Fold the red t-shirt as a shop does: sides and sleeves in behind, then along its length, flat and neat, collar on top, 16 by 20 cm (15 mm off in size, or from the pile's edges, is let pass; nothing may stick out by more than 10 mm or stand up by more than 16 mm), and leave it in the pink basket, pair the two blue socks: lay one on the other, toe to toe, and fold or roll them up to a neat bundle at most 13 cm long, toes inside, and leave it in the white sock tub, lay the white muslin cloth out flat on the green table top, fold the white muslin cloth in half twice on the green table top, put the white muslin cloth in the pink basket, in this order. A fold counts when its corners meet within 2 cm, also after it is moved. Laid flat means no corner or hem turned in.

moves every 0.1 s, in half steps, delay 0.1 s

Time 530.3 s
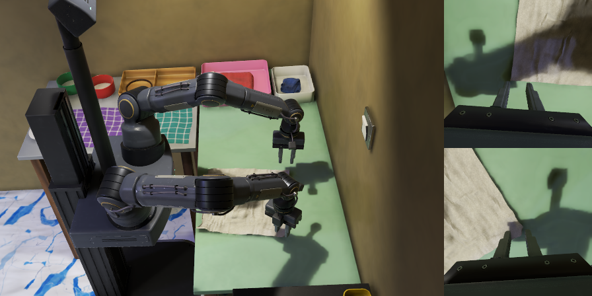C543 R528839503499600502578502437027e478738461 L538828577494600497401495509031e475730561

R502496498501534504500
R502498500502532502500
R500504500502522500500
R498512500
R498516500500502500500
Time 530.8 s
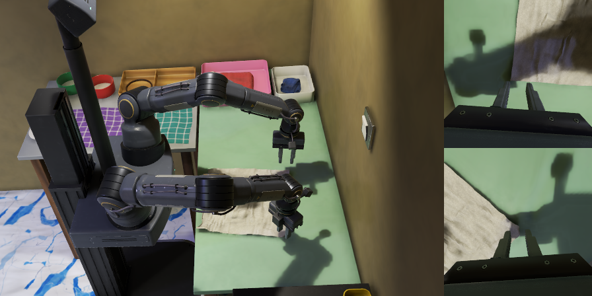C543 R529840503497600504562505422027e478738461 L538828577494600497401495509031e475730561

R498514502
R498508502e505516497
R498502502500500500500e503512496
hold
hold
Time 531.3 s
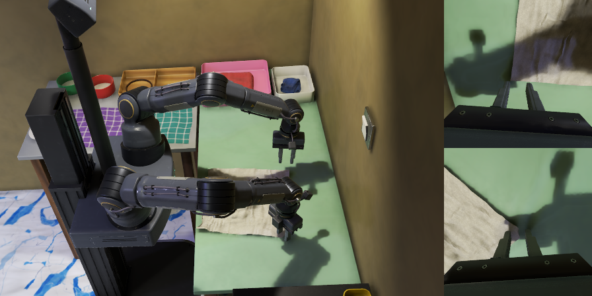C543 R529842503497600504562505422027e479740461 L538828577494600497401495509031e475730561

hold
R498500500
R498502500
R498504502
R498504502
R498504502
hold
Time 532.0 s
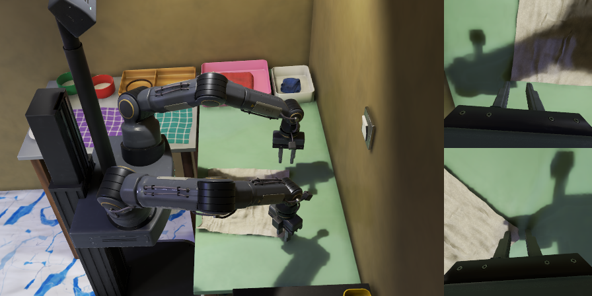C543 R529843503497600504562505422027e479740461 L538828577494600497401495509031e475730561

R498504502
hold
hold
R498502500
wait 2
R498502502500500500495
R497502504
R495502503500500500490
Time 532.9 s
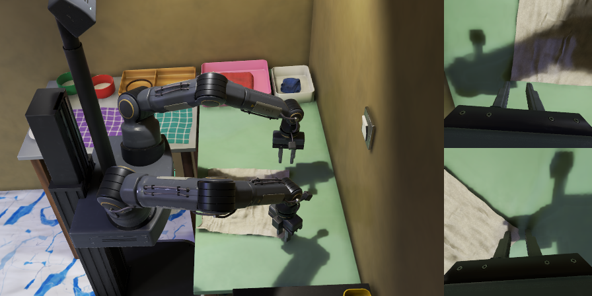C543 R529843503497600503562504422027e479740461 L538829577494600497401495509031e475730561

R495502505
R493502507502500500486
hold
R495502503500500500496
R495502505
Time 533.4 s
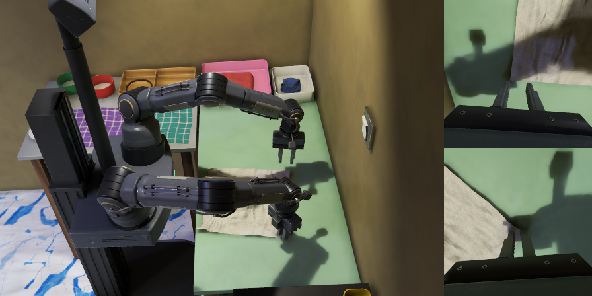C543 R528843504497600504562505421007e479740461 L538828577494600497401495509031e475730561

R493502505500500500497
R493502505
R493502503
R493502505
hold
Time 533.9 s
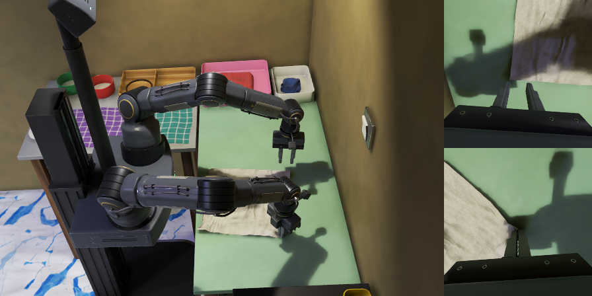C543 R528843504497600504562505421002e479740462 L538828577494600497401495509031e475730561

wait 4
R498504502
hold
hold
R498496502498500498500
R495494503496500497500
R495488505493500495500
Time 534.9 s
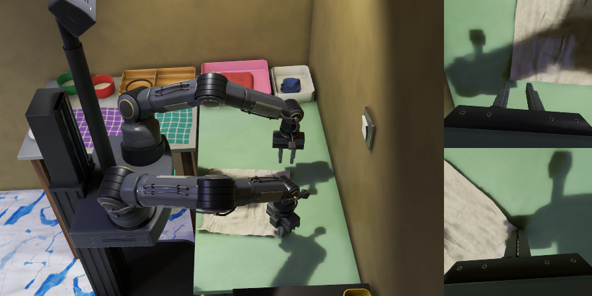C543 R527843505498600503562503421002e479739462 L538829577494600497401495509031e475730561

R493484507491498492500
R492480511488498490500
R490482512486500489500
R487486516486500489500
R485488518486500489500
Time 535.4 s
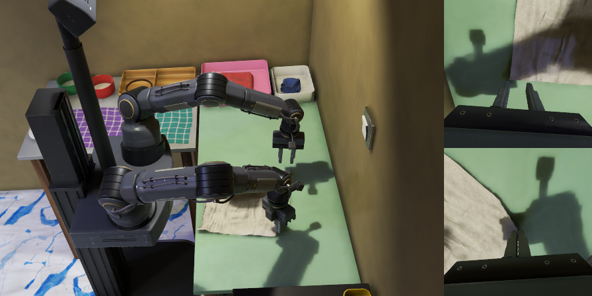C543 R525839507507599492562490422002e478731469 L538828577494600497401495509031e475730561

R485490518486500489500
R484494520486500489500
R485498518486500489500
R484500520486500487500
R485504518484500487500
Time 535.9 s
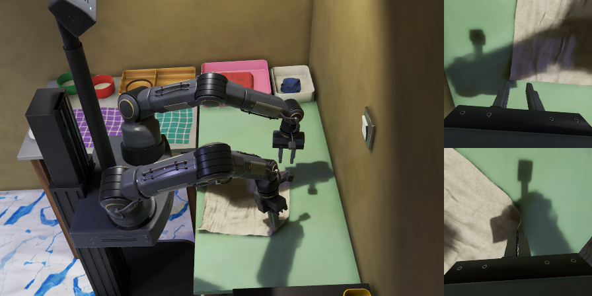C543 R522838512516597480560474424002e478726480 L538828577494600497401495509031e475730561

R485508518482500487500
R488512512482500487500
R490514510484500487500
R495510507486500489500
R495508503489498492500
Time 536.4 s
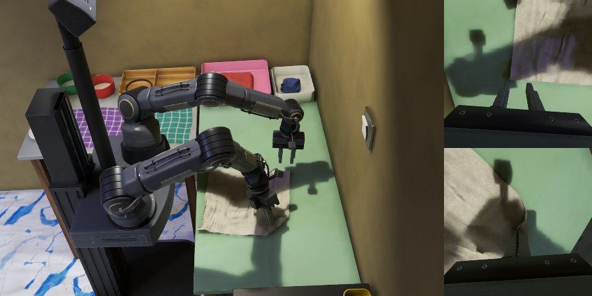C543 R519841515527590466556457429002e480726493 L538829577494600497401495509031e475730561

R498504500493498495500
hold
hold
hold
R495496505
R490490510500502500500
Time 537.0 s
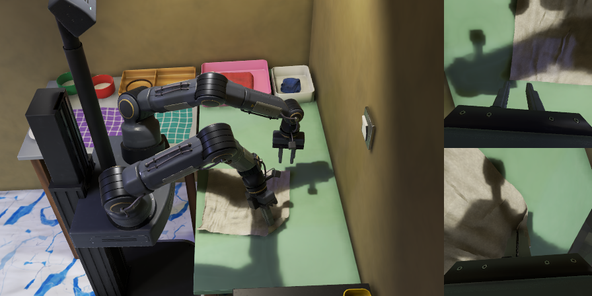C543 R519842515529588463556453431002e480726496 L538829577494600497401495509031e475730561

R485486516
R482486519
R480492523
R477496526500502498500
R475500528
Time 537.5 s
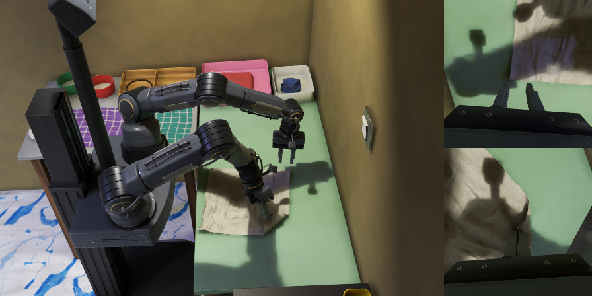C543 R515840520529588463555453431002e479725499 L538828577494600497401495509031e475730561

R477502526500500500500
R477504526e503510515
R480506523
R484508520
R489506514
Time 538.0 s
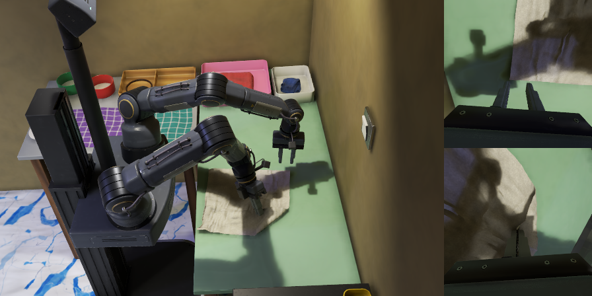C543 R510841526529588463555453431002e479726504 L538829577494600497401495509031e475730561

R493502507
hold
hold
hold
hold
R498498502504500501508
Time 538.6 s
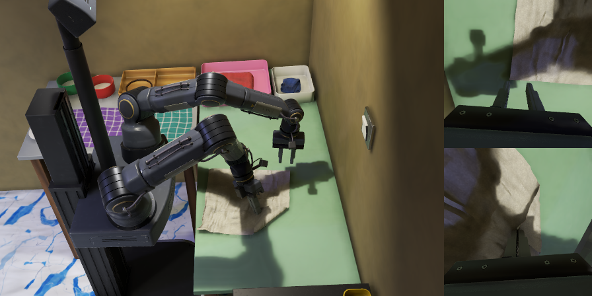C543 R509841528529588463555453431002e479726505 L538829577494600497401495509031e475730561

R497498504507500505512
R495498505514500511500
R493500507520500516514
R490500510523500518500
R487500514525500521500
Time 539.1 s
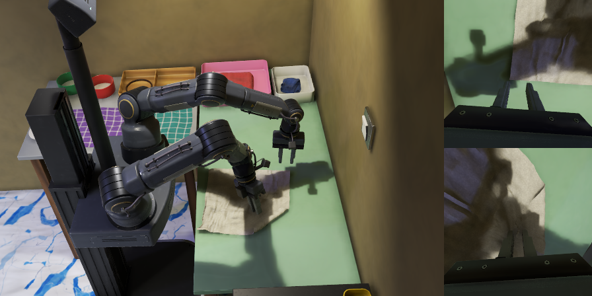C543 R508841529519595475559469425016e480726496 L538829577494600497401495509031e475730561

R487500516525498519500
R487498514523498516500
R487490514521500516500
R488480512518500513500
R493468503514500511500
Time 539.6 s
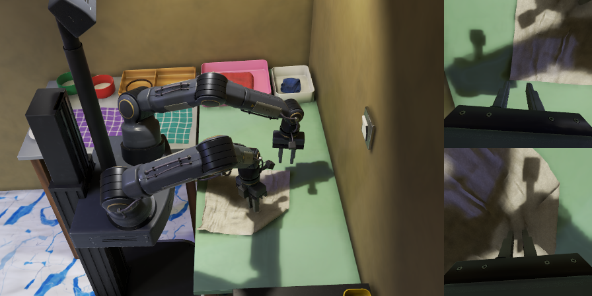C543 R505840533505600495562493422016e480728483 L538829577494600497401495509031e475730561

R499464496510500510500
R503474496507500505500
hold
R498498500500500500500
hold
hold
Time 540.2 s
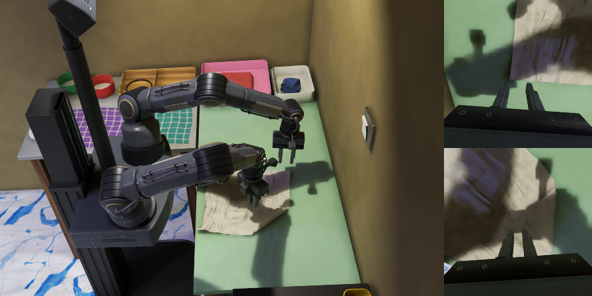C543 R505835532500600500562500422016e478727478 L538829577494600497401495509031e475730561

R505500495
R510500490500500500496
R515500484
R520500481500500502493
R520500479
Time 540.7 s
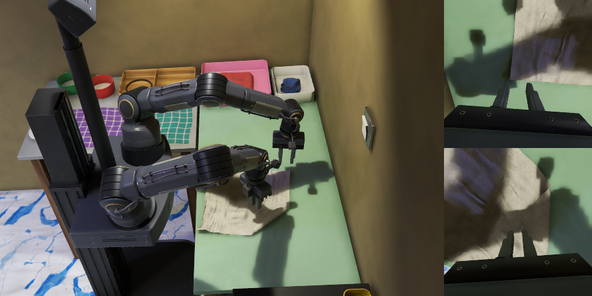C543 R509835529500600500562500422016e478728476 L538828577494600497401495509031e475730561

R518502481502500500500
R513502484502502500500e503516482
R512504488
R505508495
R500512498
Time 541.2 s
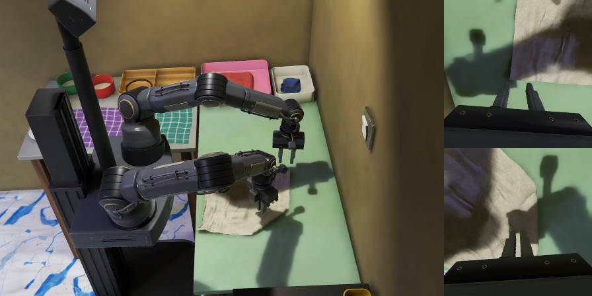C543 R512836526499600501562502421008e479730472 L538829577494600497401495509031e475730561

R498516502500500500503
R500520502500500500503
R500520502500500500503
R498516500500500500503
R498508500500500500496
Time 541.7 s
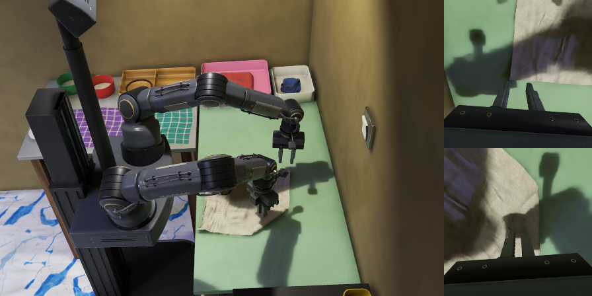C543 R512841526499600501562502421011e480733474 L538829577494600497401495509031e475730561

hold
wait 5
R498500500
hold
R498502500
R498502502
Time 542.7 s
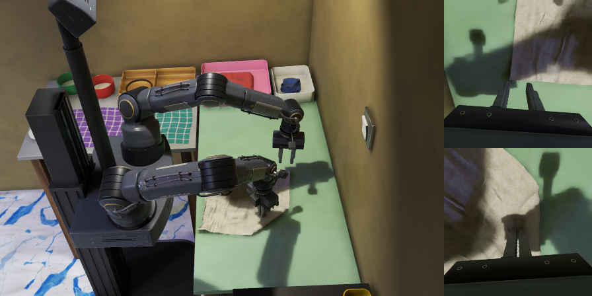C543 R512842526498600501562502421004e481734474 L538829577494600497401495509031e475730561

R498502502
hold
R498502500
hold
R498502500
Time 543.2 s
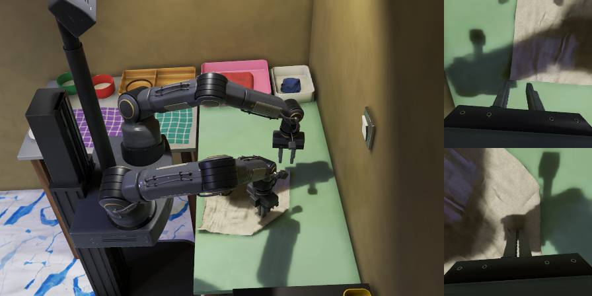C543 R512843526498600501562502421004e481734474 L538829577494600497401495509031e475730561

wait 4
R498500502
R498502502
hold
R498502500
hold
hold
hold
R498502502500498500505
R497502504
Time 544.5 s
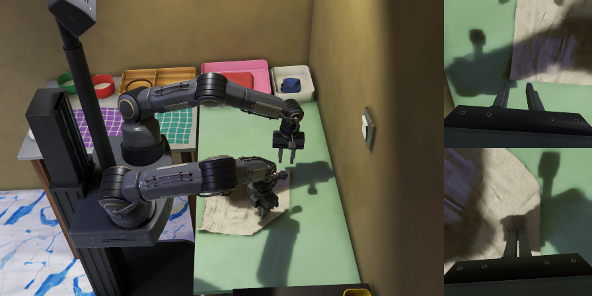C543 R512843526499600501562502422004e481734474 L538829577494600497401495509031e475730561

R495500505500498500508
hold
R493500505500500500512
hold
R495502503500500500504
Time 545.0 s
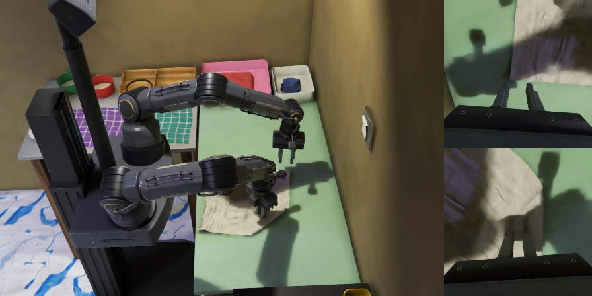C543 R512843527499600501563502422016e481734475 L538829577494600497401495509031e475730561

R495502505
R495500505500500500504
R495500505
R495500503500500500504
R493500505
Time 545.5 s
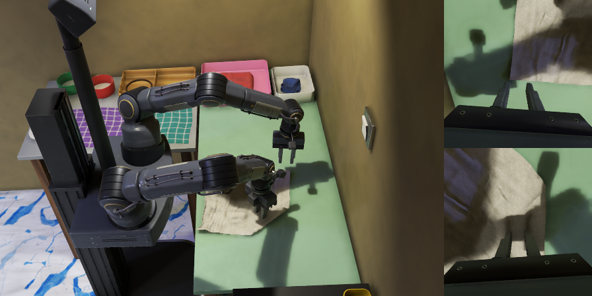C543 R511843528499600501563502422028e481734475 L538829577494600497401495509031e475730561

R495502505500500500504
R495500505
R495500505500500500504
hold
R495500503
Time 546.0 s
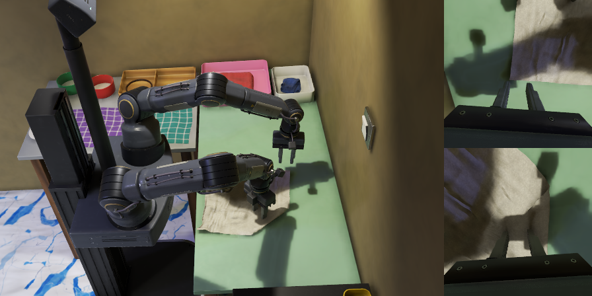C543 R510843529499600501562501422036e481734476 L538829577494600497401495509031e475730561

hold
hold
hold
R498494500
R498488502500500500497
R498480502500500498500
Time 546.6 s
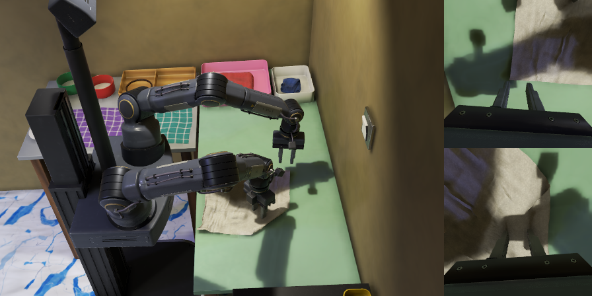C543 R510842529499600501562501422036e481733476 L538829577494600497401495509031e475730561

R495476505498500498492
R492478509497500495494
R487482516495500495500
R485486518495500495500
R487490514495500495500
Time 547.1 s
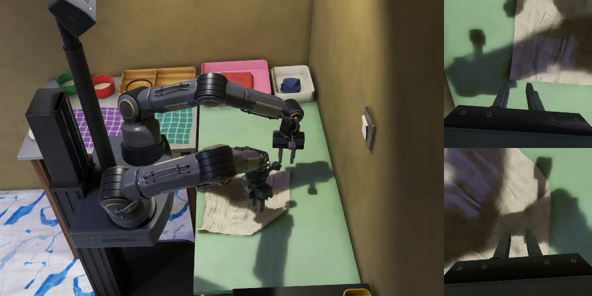C543 R508838531502600498563497422028e479728479 L538828577494600497401495509031e475730561

R492494509
hold
hold
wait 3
R497504495502502502495
R493510493502502502492
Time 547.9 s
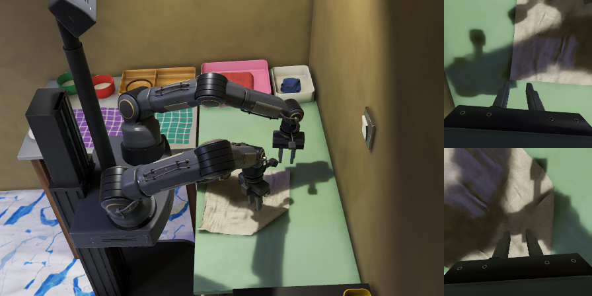C543 R507837532503600497562495422030e479727481 L538829577494600497401495509031e475730561

R494516491504500503500
R495516495504500503490
R498516498504500503500
R500514500502500502500
R498510500502500502500
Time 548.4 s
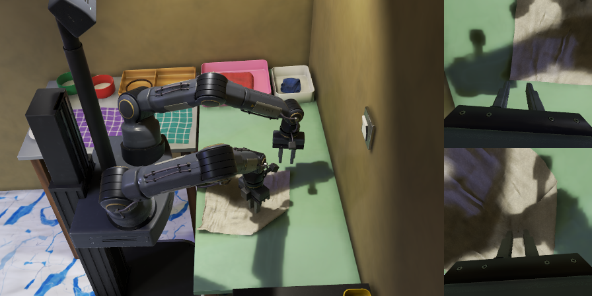C543 R506841531501600499562499422020e480730479 L538828577494600497401495509031e475730561

hold
hold
hold
R500498500500500500494
hold
hold
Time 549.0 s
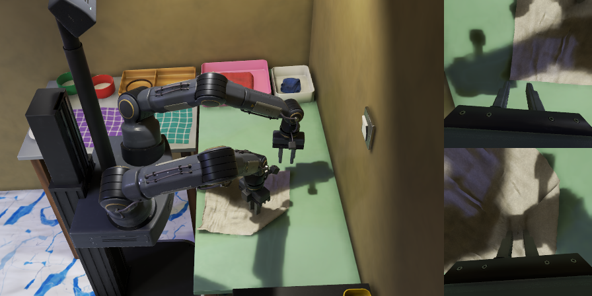C543 R506842531500600500562500421019e481731479 L538828577494600497401495509031e475730561

hold
R498498500500500500495
hold
hold
hold
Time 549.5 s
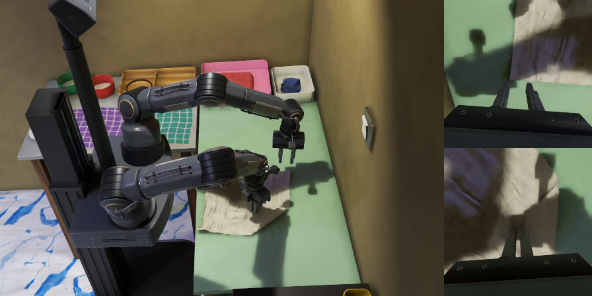C543 R506842531499600500562500421008e481731478 L538829577494600497401495509031e475730561

R500498502500500500492
hold
hold
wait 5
R498490498
R501478496498500498500
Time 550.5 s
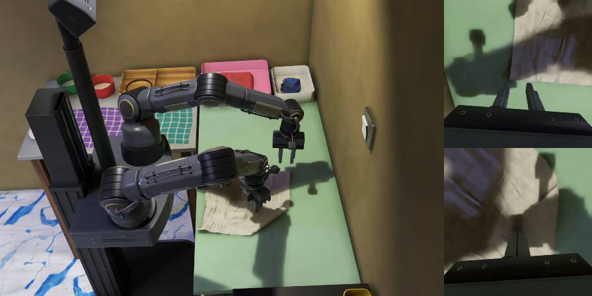C543 R506841531499600500562501422001e480731478 L538829577494600497401495509031e475730561

R504468491
R508464489
R513466482
R516470479
R516476477
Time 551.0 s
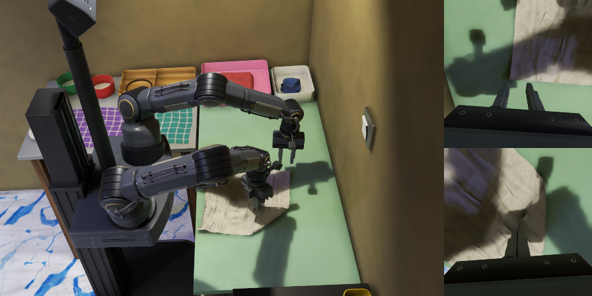C543 R509833527500600500562500421001e477726475 L538829577494600497401495509031e475730561

R514484480e495502481
R506492489e500506488
hold
hold
hold
hold
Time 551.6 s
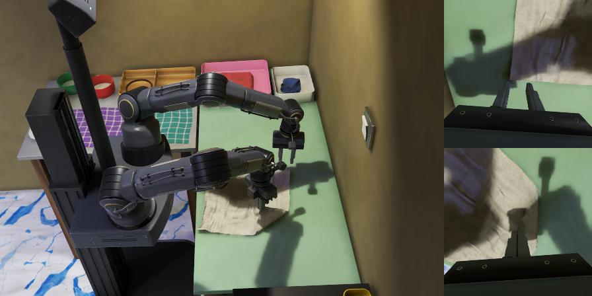C543 R511831524500600500562500422001e476726472 L538829577494600497401495509031e475730561

R503496494
R508494487498500498500
R516490480
R518490477
R523490472
R524494470498500500500
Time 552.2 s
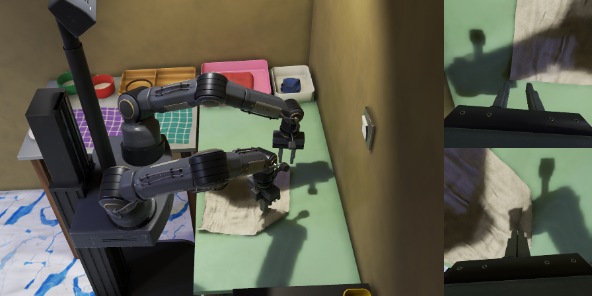C543 R515830520501600499562498422001e475726470 L538829577494600497401495509031e475730561

R524496468498500498500
R522500469496500497500
R524502468496500497500
R524506468496500497500
R524510470497500495500
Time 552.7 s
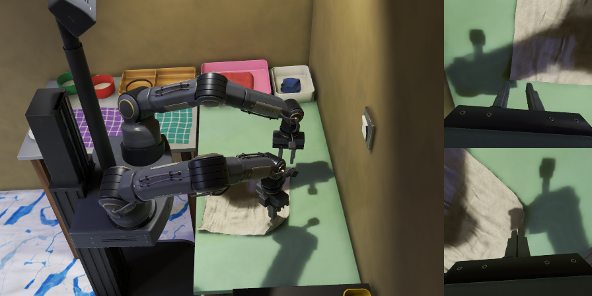C543 R522830512502600497562496422001e475727467 L538828577494600497401495509031e475730561

R523512472495500495500
R521516471495500495500
R521520471495500495500
R519524475493500495500
R516526477491500494500e511520504
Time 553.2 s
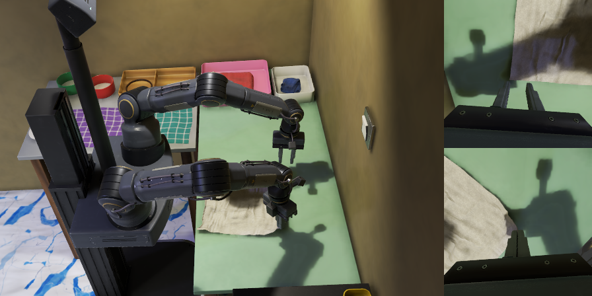C543 R528834504506600493562491422001e477730467 L538828577494600497401495509031e475730561

R513528482491500492500e513520508
R511528486491500492500e512518510
R505524493491500492500
R500518498491500492500
R498510502
